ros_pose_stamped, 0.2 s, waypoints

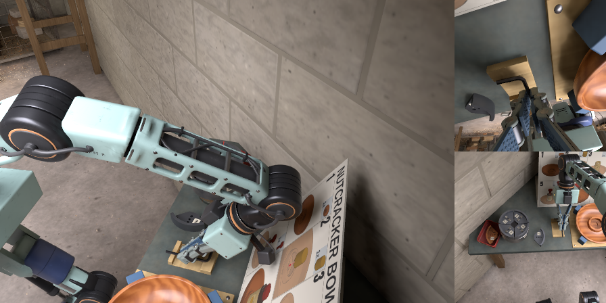R 507 29 40, -61 9 -79, -14 -99 -1, 4. Base. Camera 670 -415 674, -14 77 -62, 99 16 -1
pose: {position: {x: 0.5072, y: 0.0287, z: 0.0401}, orientation: {x: -0.943, y: 0.063, z: 0.325, w: 0.025}}
gripper: {position: 0.0045}
base: {forward: 0.0000, left: 0.0000, turn_left: 0.000}

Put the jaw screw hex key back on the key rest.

pose: {position: {x: 0.5072, y: 0.0287, z: 0.0371}, orientation: {x: -0.943, y: 0.063, z: 0.325, w: 0.025}}
gripper: {position: 0.0000}
base: {forward: 0.0000, left: 0.0002, turn_left: 0.000}
